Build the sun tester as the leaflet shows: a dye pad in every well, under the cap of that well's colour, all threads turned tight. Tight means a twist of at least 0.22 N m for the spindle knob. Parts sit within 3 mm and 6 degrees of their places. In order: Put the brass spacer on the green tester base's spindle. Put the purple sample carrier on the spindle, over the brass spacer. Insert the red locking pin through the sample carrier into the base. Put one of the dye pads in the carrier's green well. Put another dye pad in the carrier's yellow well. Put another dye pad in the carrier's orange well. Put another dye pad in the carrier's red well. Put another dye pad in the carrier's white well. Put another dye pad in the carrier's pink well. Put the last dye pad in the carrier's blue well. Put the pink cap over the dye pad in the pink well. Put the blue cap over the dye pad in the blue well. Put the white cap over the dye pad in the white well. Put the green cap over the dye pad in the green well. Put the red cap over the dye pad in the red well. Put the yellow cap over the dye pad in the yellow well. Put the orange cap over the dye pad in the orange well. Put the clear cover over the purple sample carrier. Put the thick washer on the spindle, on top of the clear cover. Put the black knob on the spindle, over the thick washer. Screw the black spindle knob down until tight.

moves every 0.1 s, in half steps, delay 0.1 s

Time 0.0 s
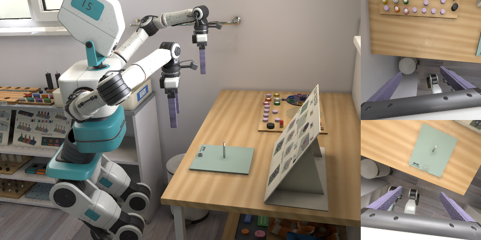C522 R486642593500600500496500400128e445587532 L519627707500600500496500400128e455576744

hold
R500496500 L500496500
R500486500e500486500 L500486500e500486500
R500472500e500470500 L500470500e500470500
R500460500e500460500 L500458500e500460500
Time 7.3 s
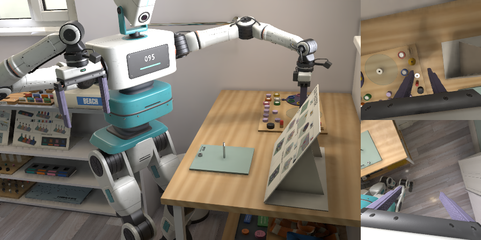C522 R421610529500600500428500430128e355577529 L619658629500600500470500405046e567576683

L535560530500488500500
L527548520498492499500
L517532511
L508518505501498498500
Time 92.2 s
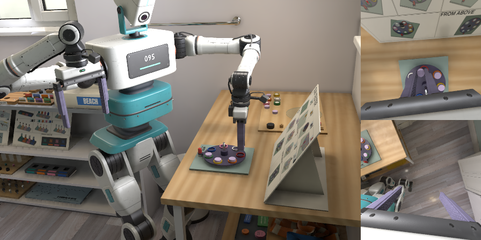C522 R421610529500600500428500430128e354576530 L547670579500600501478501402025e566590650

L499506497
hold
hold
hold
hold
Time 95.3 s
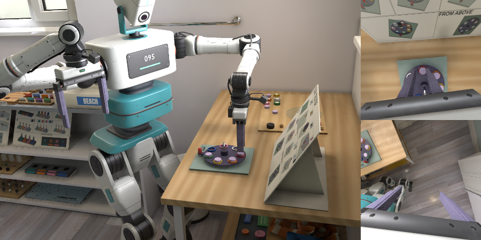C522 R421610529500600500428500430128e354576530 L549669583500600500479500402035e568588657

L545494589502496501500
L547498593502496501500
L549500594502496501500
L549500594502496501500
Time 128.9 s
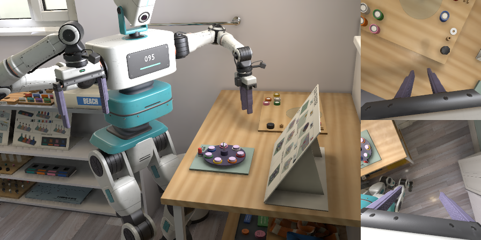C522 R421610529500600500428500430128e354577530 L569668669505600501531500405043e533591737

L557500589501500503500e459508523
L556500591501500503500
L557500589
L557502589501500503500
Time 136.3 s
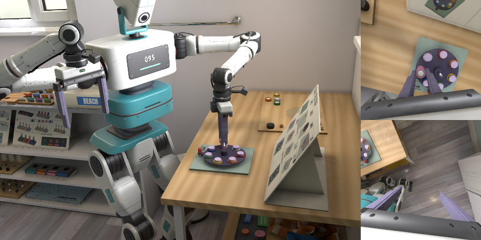C522 R421610529500600500428500430128e354577530 L532671597499600500513500401032e569589661

L500508500
L500508500
L500510500
L500512500
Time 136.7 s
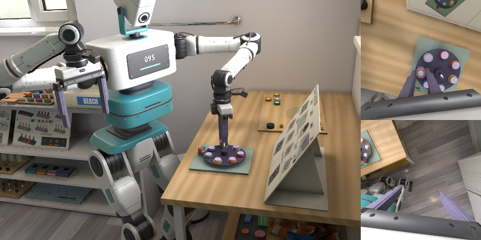C522 R421610529500600500428500430128e354577530 L532673597499600500513500401032e569590661

L500510500
L500506500
hold
hold
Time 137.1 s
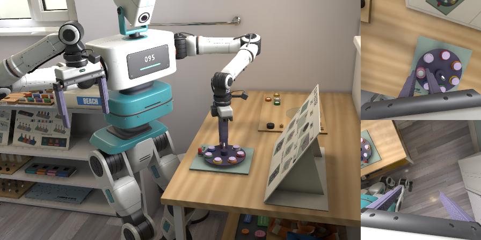C522 R421610529500600500428500430128e354577530 L532675597499600500513500401032e569591661

L500500500500500500510
L500500500500500500509
hold
hold
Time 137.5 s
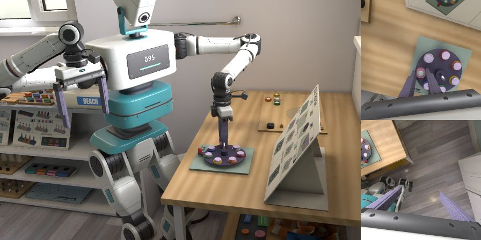C522 R421610529500600500428500430128e354577530 L532675597500600500513500401032e569591661

hold
hold
L500498500
L502482501
L507468504
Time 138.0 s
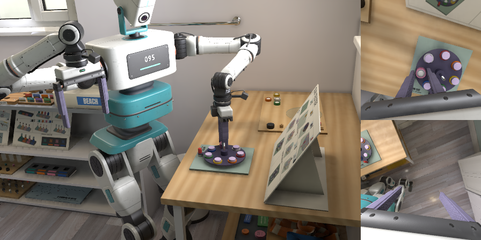C522 R421610529500600500428500430128e354577530 L532675597499600500513500401041e569591661

L528470516499498502500
L552480534501496503500
L572488544500496504500
L580494549500496504500
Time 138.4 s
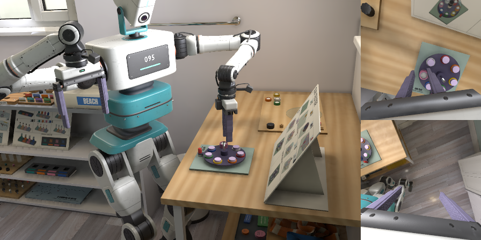C522 R421610529500600500428500430128e354577530 L538669601499600500515500401041e569588669

L583498552500494504500e492494576
L583500552500494504503
L583500552500496504500
L583500552500496504500
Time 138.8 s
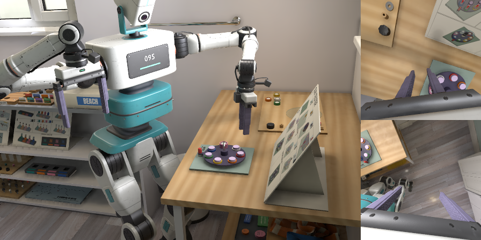C522 R421610529500600500428500430128e354577530 L559668614494600498519500402041e567588690

L585500553501494503500
L583500552501494503500
L583500552500496504500
L583500552500496504500
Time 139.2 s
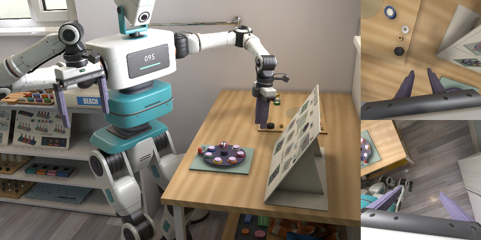C522 R421610529500600500428500430128e354577530 L575668624491600498522500402044e565588698

L583500552501494503500
L583500552501494503500
L583502552500496504500e502496497
L582502550498496503500
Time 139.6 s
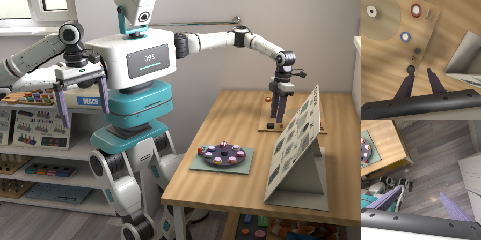C522 R421610529500600500428500430128e354577530 L596668637486599497526500404044e564589700

L578502545499496502500
L570506543501496503500
L558508532
L543510525500496500500
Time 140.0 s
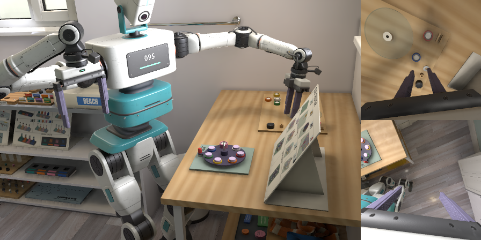C522 R421610529500600500428500430128e354577530 L613669647483598495529500404044e566590695

L525508516
L512508508
L505506503
hold
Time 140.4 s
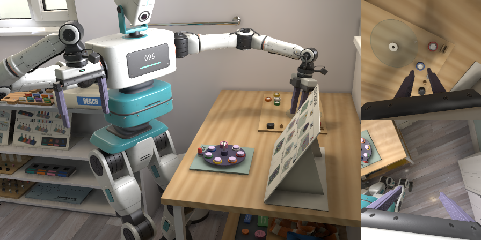C522 R421610529500600500428500430128e354577530 L618670650483598495530500405044e566591693

hold
hold
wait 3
L501512498
L501524498
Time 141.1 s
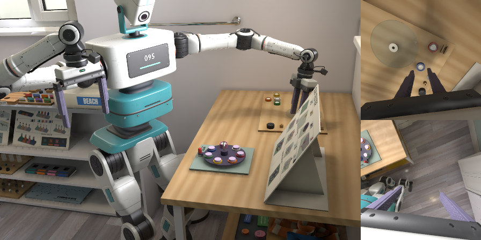C522 R421610529500600500428500430128e354577530 L618671650483598495530500405044e566591693

L500530500
L500528500
L498522499
L498516499
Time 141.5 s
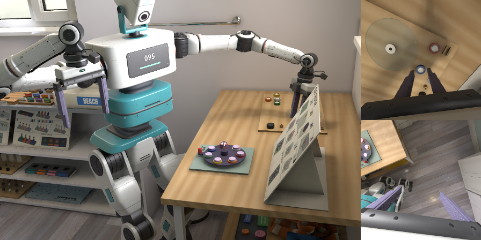C522 R421610529500600500428500430128e354577530 L618677650483598495530500405044e566593691

L500510500
L502506501
hold
L500502500
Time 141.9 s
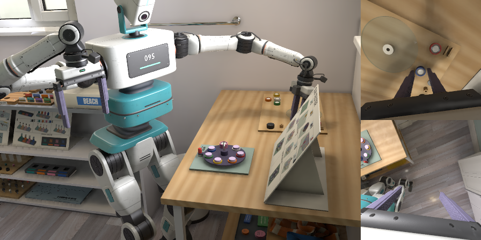C522 R421610529500600500428500430128e354577530 L618679650483598495530500405044e567594691

L500500500500500500479
hold
hold
hold
hold
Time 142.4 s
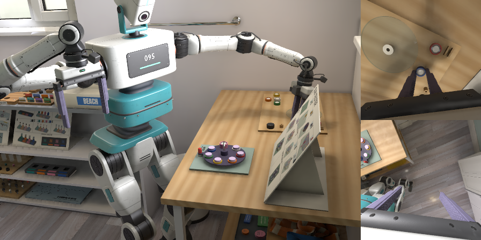C522 R421610529500600500428500430128e354577530 L618679650483598495530500405032e567594691

hold
L495484497
L487466491500502500500
L469458482500506500500
L449460472500508500500
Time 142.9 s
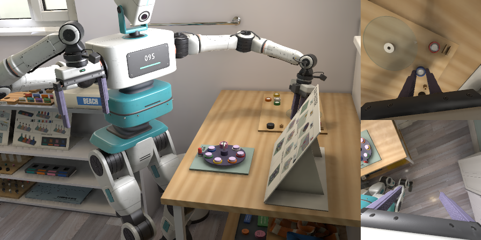C522 R421610529500600500428500430128e354577530 L616674649484599495529500404032e566591695

L432468461499510502500
L421478453501512503500e494486520
L414488449501514503500e498490511
L410496447499514502500e500496504
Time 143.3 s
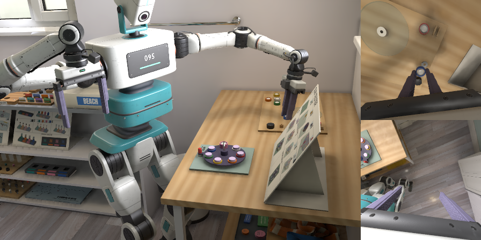C522 R421610529500600500428500430128e354577530 L600668640484599497521500402032e564589700

L411500450499512502500e501498498
L411500450499512502500e505500489
L412500448501514503500e509500482
L412500448501514503500e510500473
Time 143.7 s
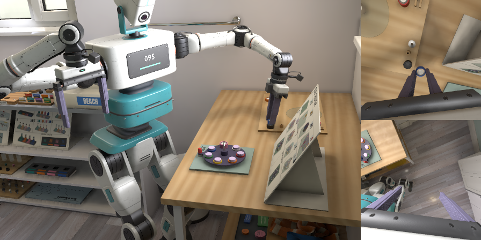C522 R421610529500600500428500430128e354577530 L580668628483599498511500401032e565588698

L412500448499514502500e511500469
L412500448499514502500e511500462
L412500448499512502500e512500455
L413500451499512502500e510498447
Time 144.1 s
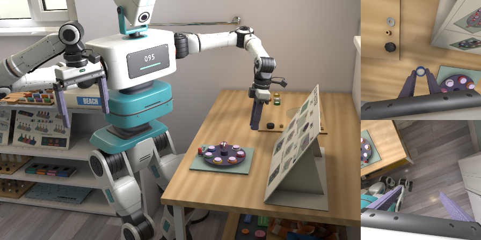C522 R421610529500600500428500430128e354577530 L563668618483599500501500400032e567588692

L413500451499514502500e511498443
L412500448499514502500e510502430
L412500448500512500500e507504426
L414500449500512500500e502500423
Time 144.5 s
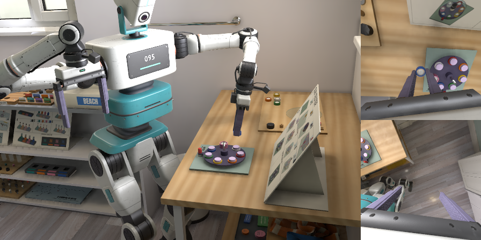C522 R421610529500600500428500430128e354577530 L543668607483598502491500400032e569588678

L419502452499512502500e498500425
L427504458499512502500
L441506466499510502500
L457506475499506502500
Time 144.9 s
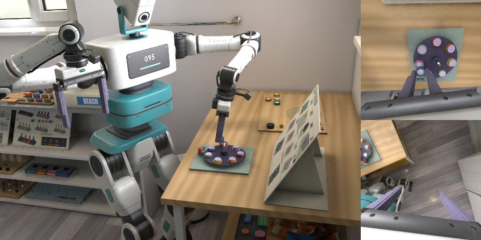C522 R421610529500600500428500430128e354577530 L525668596483598504482501402032e569588661

L473506483499504502500
L487506491
hold
hold
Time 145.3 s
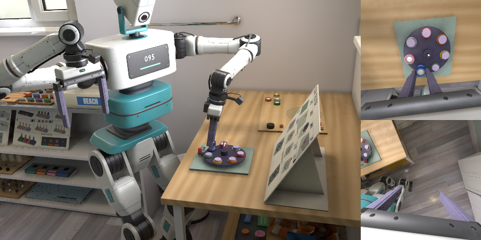C522 R421610529500600500428500430128e354577530 L518670592482598504479500402032e567590654

L500500500
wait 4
L500504500
L500508500
L500510500
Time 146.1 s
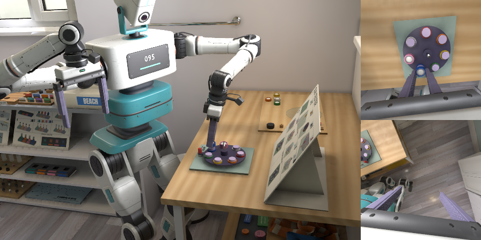C522 R421610529500600500428500430128e354577530 L518670592482598504479500402032e567590654

L500508500
L499508502
L499510502
L500510500
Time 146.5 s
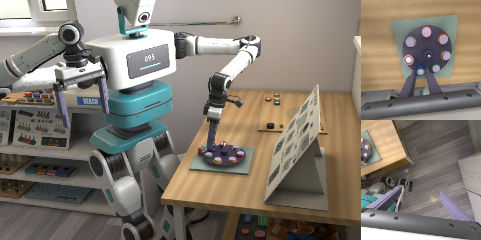C522 R421610529500600500428500430128e354577530 L518673592482598504479500402032e567591654

L500510500
L500506500
hold
hold
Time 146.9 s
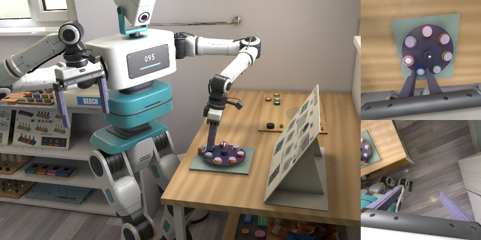C522 R421610529500600500428500430128e354577530 L518674592482598504479500402032e567592653

L501500498500500500510
L500500500500500500509
L500500500
hold
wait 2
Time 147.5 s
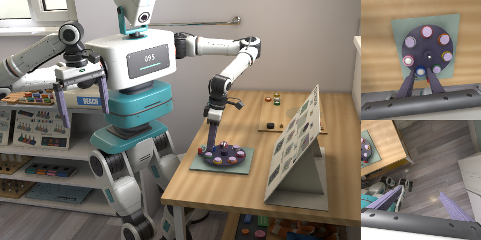C522 R421610529500600500428500430128e354577530 L518674592482598504479500402041e567592653

L500490500
L500472500
L508458510501498498500
L519456529501496498500
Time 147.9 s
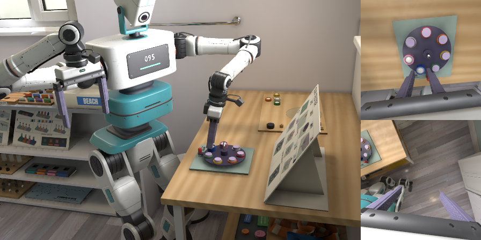C522 R421610529500600500428500430128e354577530 L519669593483598504479500402041e568589655

L536466552499492497500
L550482573499490497500e509484594
L560494584499488497503e502488611
L562498585501488498500
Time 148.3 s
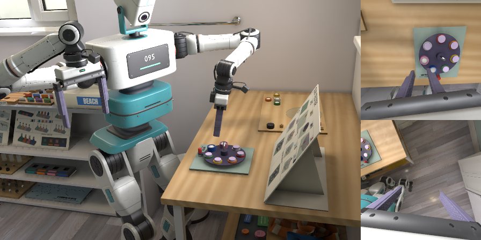C522 R421610529500600500428500430128e354577530 L528664605485599502485500401041e569586668

L561500587501488498500
L562500588502488497500
L562500588502486497500
L563500586500486496500
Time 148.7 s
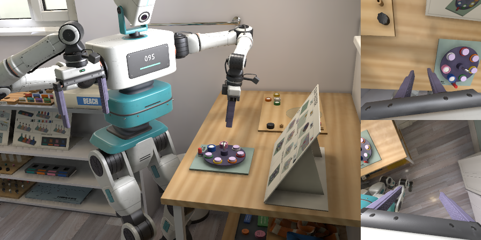C522 R421610529500600500428500430128e354577530 L543663627486599500497500400044e563587701

L561500587500488496500
L561500587502488497500
L563502586502486497500
L563502586502486497500
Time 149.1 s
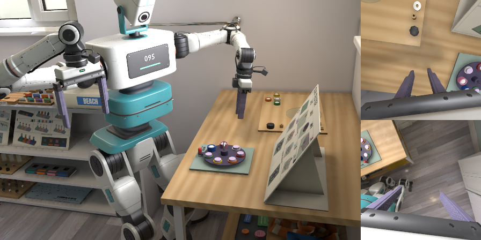C522 R421610529500600500428500430128e354577530 L555663644488599499505499400044e554589717

L563500586503488495500
L563500586503488495500e449510546
L561500587502486497500e451516540
L561500587502486497500
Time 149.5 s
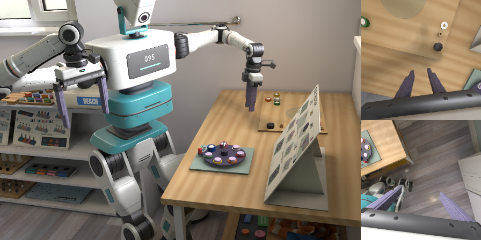C522 R421610529500600500428500430128e354577530 L569664664491600499516500401044e542590730

L563500586500488496500
L562500588502488497500
L563500586503486495500
L563500586503486495500
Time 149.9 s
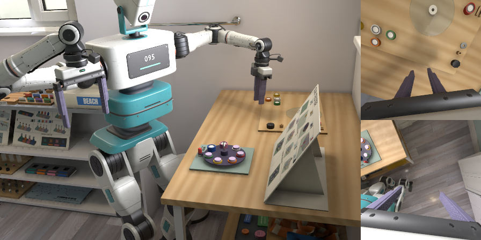C522 R421610529500600500428500430128e354577530 L585664686494600498527500404044e533591737

L563500586503488495500e493508503
L563500586502488497500
L563502586502486497500
L563504586503486495500
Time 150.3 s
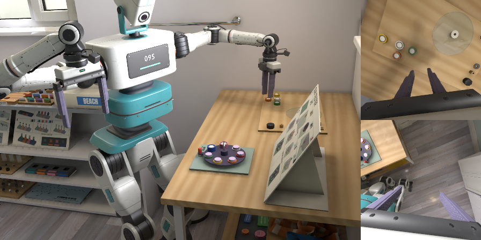C522 R421610529500600500428500430128e354577530 L597664703496600498535500406044e533592737

L561508582503488495500
L557512575503488495500
L546520561503490495500
L533528545502494497500
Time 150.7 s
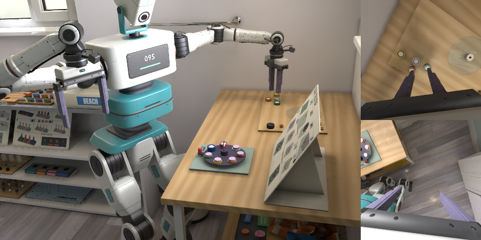C522 R421610529500600500428500430128e354577530 L610666720498600499544500410044e537591734

L521526526501496498500
L511518512
L505510503
L500504500501500498500
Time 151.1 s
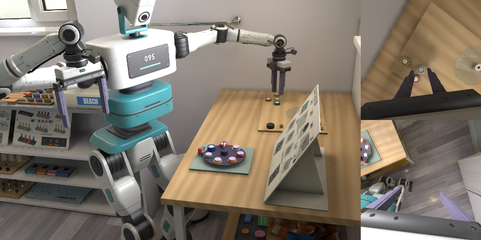C522 R421610529500600500428500430128e354577530 L614671726499600500546500411044e541590731

hold
hold
hold
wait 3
L500514500
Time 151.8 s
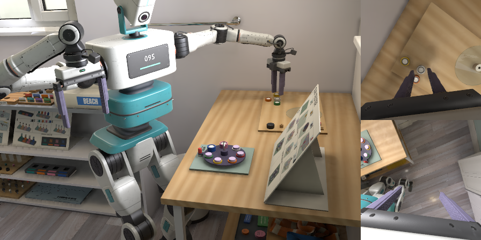C522 R421610529500600500428500430128e354577530 L614671726500600500546500411044e540590732

L499526497e503510495
L499528497e504508498
L500526500
L499522502
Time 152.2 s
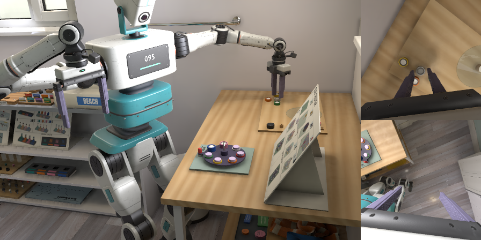C522 R421610529500600500428500430128e354577530 L614676725499600500546500411044e541591731

L502516501
L500510500
L500506500
L500504500
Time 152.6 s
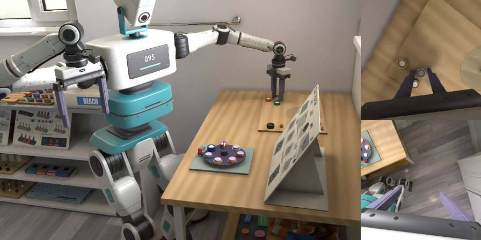C522 R421610529500600500428500430128e354577530 L614679725500600500546500411044e542591730

hold
hold
L500500500500500500479
hold
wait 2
